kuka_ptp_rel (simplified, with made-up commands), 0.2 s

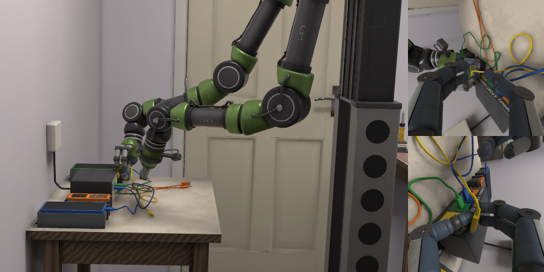R joints 14 20 52 31 -77 -101, 576 -156 902, 18 92 -34, 10 32 94, 4, tips 0 -11 128, 12 10 130, -12 10 130. L joints -26 3 84 10 -66 -63, 499 -105 932, 21 -84 -50, 16 53 -83, 24, tips 0 21 146, 12 -20 147, -12 -19 147. Torso joints 788. Base. Camera 393 1727 1347, -4 -98 -17, -100 3 3

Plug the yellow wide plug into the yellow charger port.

R: GRIP(1.4)
L: PTP_REL {A1 0.08, A2 0.29, A3 -0.25, A4 -0.08, A5 0.00, A6 -0.10}
L: GRIP(23.5)
